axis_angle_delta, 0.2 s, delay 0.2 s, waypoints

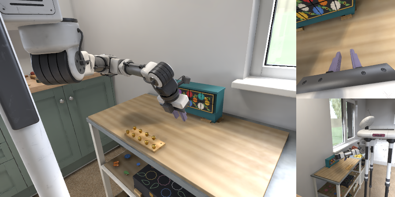R 595 -131 103, 47 1 -88, 1 -100 -1, 28. Base. Camera 99 -490 427, 63 69 -36, 71 -70 -8

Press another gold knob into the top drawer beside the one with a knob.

position: -7.8 3.4 -2.0; rotation: -0.01 1.00 0.00 33.2
base: 0.0 0.0 0.0
